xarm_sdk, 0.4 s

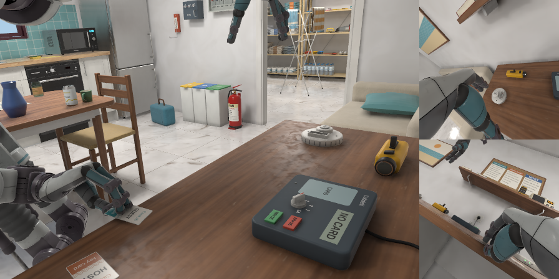R 363 -369 791, 72 -40 -57, 50 -28 82, 2, tips 22 47 152, 34 69 155, 9 70 154. L 740 -102 1112, 0 0 -100, -100 0 0, 119, tips 22 14 152, 30 -130 154, 6 -130 154. Camera 508 -974 1147, 9 94 -34, 99 -12 -6
right.set_servo_cartesian([363.5, -368.8, 790.6, 124.7, -0.1, 60.6])
right.set_gripper_position(17)
right.move_thumb(22.2, 46.9, 152.0)
right.move_index(34.0, 69.1, 154.8)
right.move_middle(9.4, 70.1, 153.7)
left.set_servo_cartesian([740.2, -102.3, 1112.0, 180.0, 0.0, -90.0])
left.set_gripper_position(850)
left.move_thumb(21.5, 13.5, 151.9)
left.move_index(29.9, -129.7, 153.6)
left.move_middle(5.8, -130.2, 154.5)

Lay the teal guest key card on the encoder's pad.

right.set_servo_cartesian([382.8, -375.2, 841.6, 126.5, -0.1, 60.6])
right.set_gripper_position(0)
right.move_thumb(22.2, 51.7, 150.5)
right.move_index(32.9, 62.6, 152.7)
right.move_middle(8.6, 66.8, 152.9)
left.set_servo_cartesian([740.5, -102.4, 1112.0, 180.0, 0.0, -90.0])
